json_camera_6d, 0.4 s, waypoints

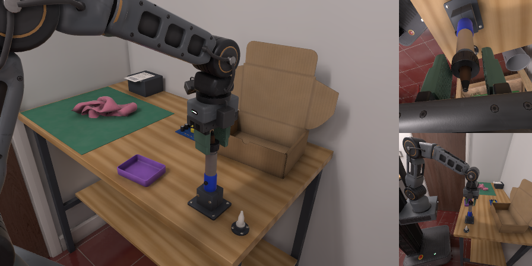R 27 20 653, -1 87 49, 77 -30 56, 42. Camera 510, 1 -88 -48
{"arm": {"position": [0.027, 0.020, 0.653], "rotation": [-0.635, -0.382, 0.672, 0.773, -0.303, 0.558], "gripper": 0.042}}

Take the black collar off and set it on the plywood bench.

{"arm": {"position": [0.026, 0.020, 0.653], "rotation": [0.070, -0.485, 0.872, 0.998, 0.041, -0.058], "gripper": 0.002}}
